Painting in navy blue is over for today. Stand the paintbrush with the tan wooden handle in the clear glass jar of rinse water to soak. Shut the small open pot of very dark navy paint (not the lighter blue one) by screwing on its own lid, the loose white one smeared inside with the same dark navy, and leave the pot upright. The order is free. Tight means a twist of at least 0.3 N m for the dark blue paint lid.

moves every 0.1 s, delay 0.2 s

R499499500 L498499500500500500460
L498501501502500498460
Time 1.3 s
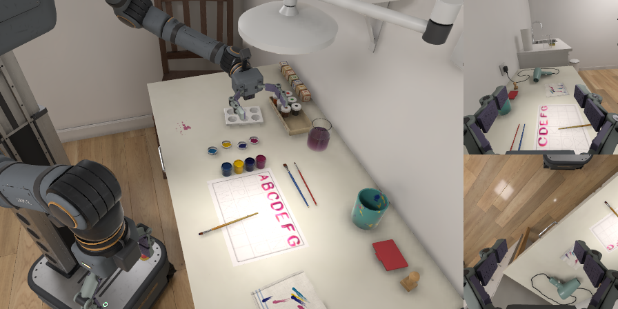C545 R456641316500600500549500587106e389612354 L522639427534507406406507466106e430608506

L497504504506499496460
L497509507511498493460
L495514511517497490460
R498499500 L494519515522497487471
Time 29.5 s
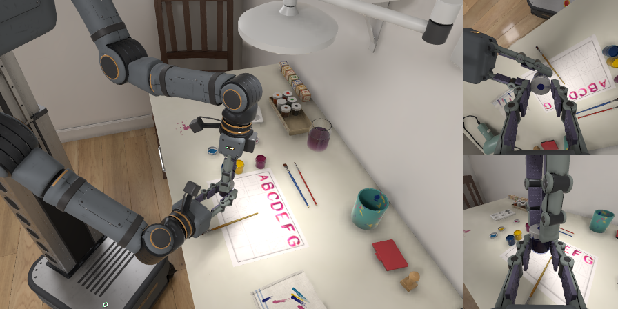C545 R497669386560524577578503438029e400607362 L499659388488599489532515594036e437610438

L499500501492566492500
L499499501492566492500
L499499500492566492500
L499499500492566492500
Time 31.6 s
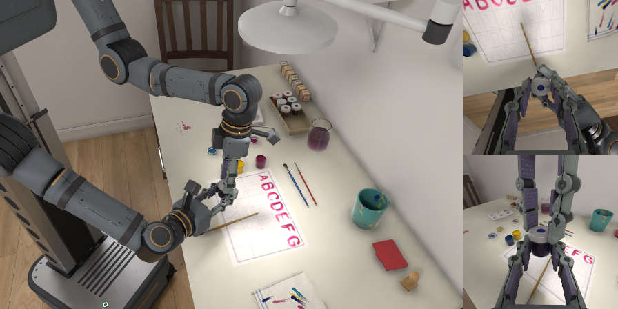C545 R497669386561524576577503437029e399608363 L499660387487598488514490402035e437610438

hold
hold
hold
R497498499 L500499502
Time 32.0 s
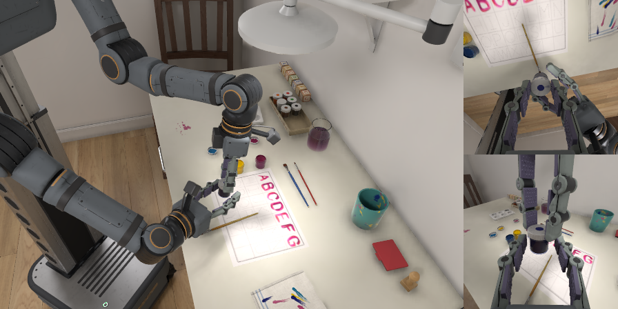C545 R497669386560524576578503438050e400607363 L499660388487599489512491401035e437610438

R493496493 L505501508500499500500
R487493485 L511504517501498499500
R478488473 L517508530502496498500
R471482464 L520513542503495497500
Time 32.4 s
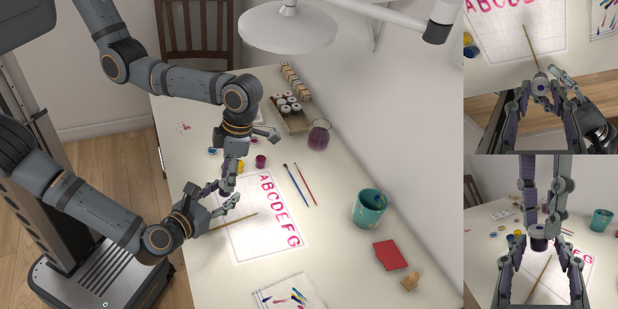C545 R496669385560524577579503438050e400607362 L499660389487599489513491401035e437610438

R467475456 L519517553504494497500
R466468451 L515521561504493497500
R467463449501500499500 L513523565504493496500
R468461449 L511525567504492496500
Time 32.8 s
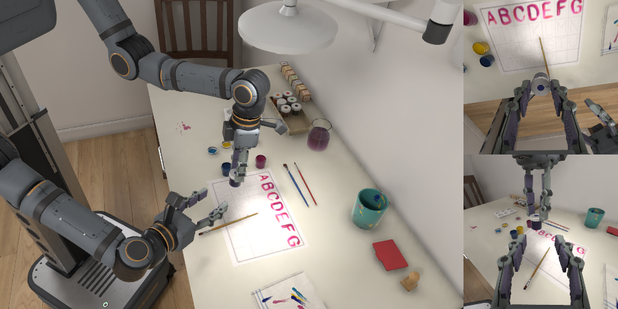C545 R488664373560525576578503438050e389614362 L506664402490599492518493402035e440612446

R471462453 L510525567505493496500
R474465458 L510525567505493496500
R480472466 L510525567505493496500
R485479475 L510526567504493496500
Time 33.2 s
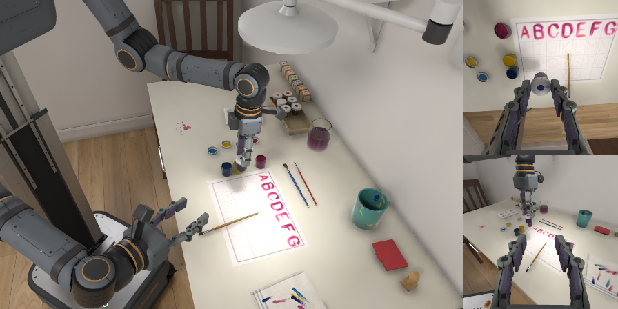C545 R478652357560525576578502438050e377617356 L510672422495600495526497403035e440615460

R491487485 L509530562503493496500
L507536554503494497500
L505539536
L502539520
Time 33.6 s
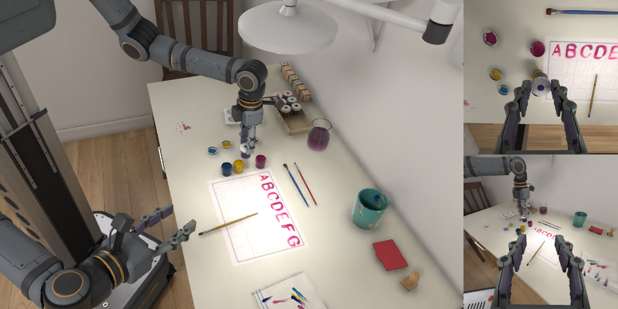C545 R474646349560524576578502438050e373617350 L513681443499600499533499406035e440615474

L500532507
L499524501
R498499500 L498517499
L498512499500500499500
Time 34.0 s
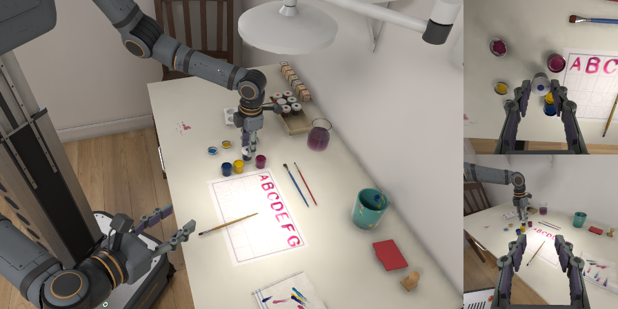C545 R474646349560524576578503438050e372617349 L515694450499600501536501407035e441614476

hold
L499503500
hold
hold
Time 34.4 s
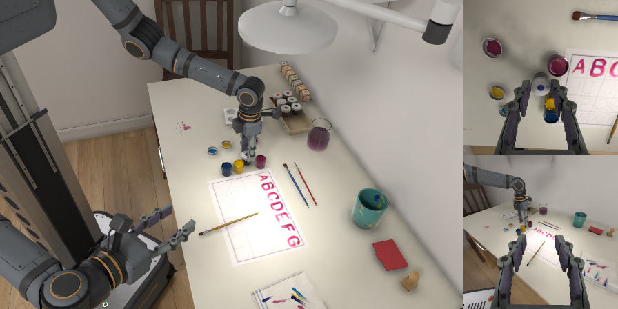C545 R474646349560524577578503438050e372617350 L514698450500600501536501407035e441615475

hold
hold
hold
R500499500
hold
hold
R500499500
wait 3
L499500500500500500511
hold
hold
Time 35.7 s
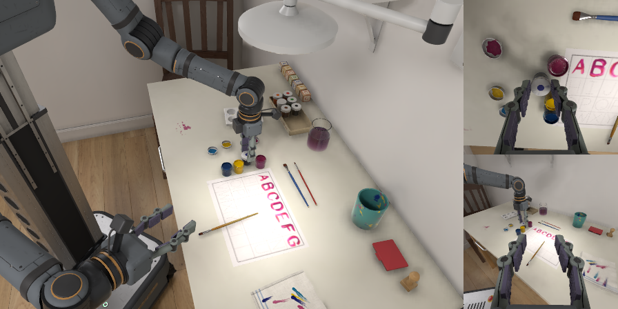C545 R474646349560524577578503438050e373617349 L514698450500600501536501407035e441615474

hold
hold
hold
L499493500
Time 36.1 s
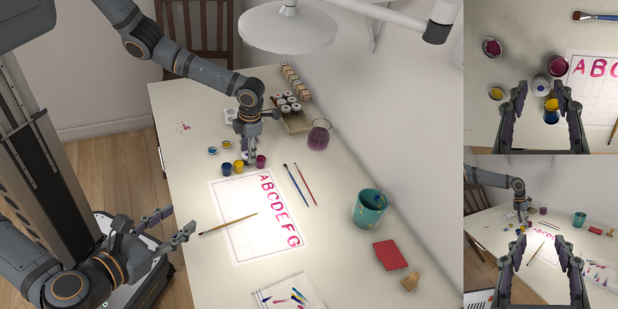C545 R474646349560524577578503438050e373617349 L515698450500600501536501407046e441615474

L499485500499499501500
L499472499499499502500
L498460496499499503500
L497456483498499504482
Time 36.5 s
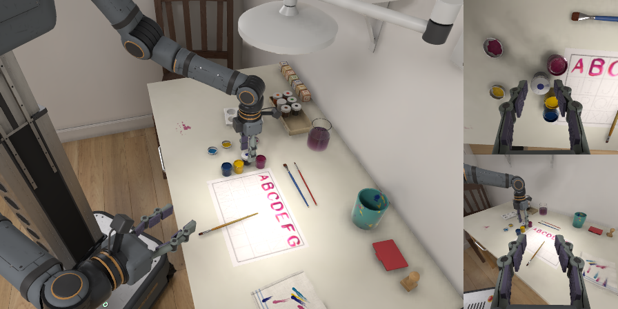C545 R474646349560524577578503438050e373617349 L514696450500600500536500407046e441615475

L495461466498499504500
L494469449498499505500
R499500500 L493475437498499505500
L493477433498499505500
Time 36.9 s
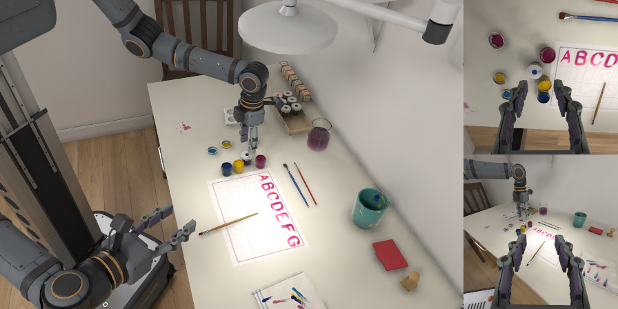C545 R474646349560524577578503438050e373617349 L514684444496600498537500407044e441614476

L493479432498499505500
L492479433498499505500
L492479433498499505500
L492480437498499504500
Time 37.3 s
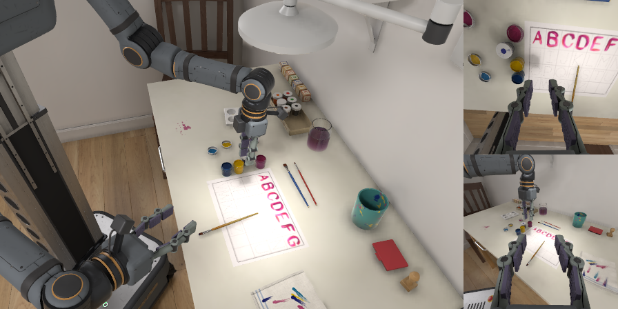C545 R474646349560524577578503438050e373617349 L512677423491600496538500408028e443614462

L493481442498499504500
L494484452
L496488463499500502500
L497492476499500501500
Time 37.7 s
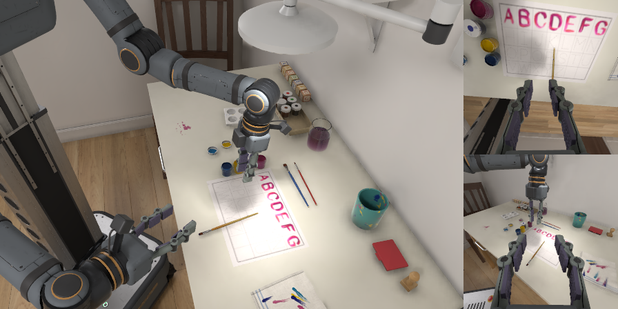C545 R474646349560524577578503438050e373617350 L510671403486599495539501408028e446609448

hold
hold
L499498500
hold
